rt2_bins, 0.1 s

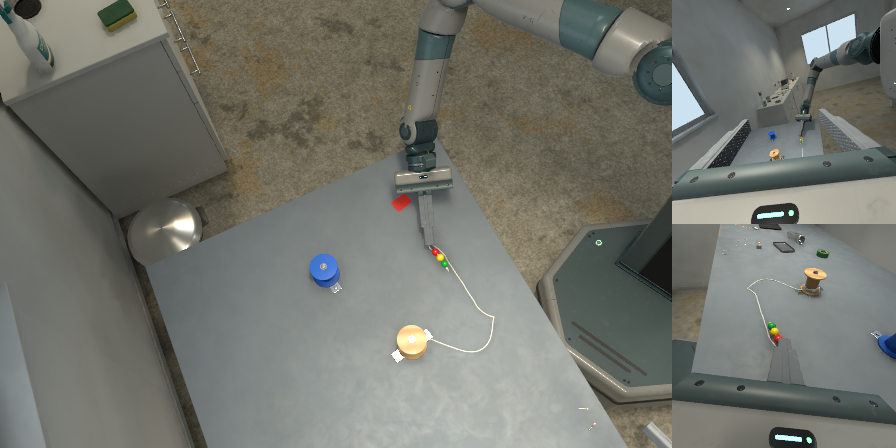R 428 -484 827, 57 57 -59, 71 -71 -1, 0. L 543 66 1238, -18 -98 -7, -97 19 -16, 128. Camera 929 -123 2305, -24 -34 -91, -65 75 -11

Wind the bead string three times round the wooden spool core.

0 128 128 128 128 128 128 255 128 128 128 128 128 128 0
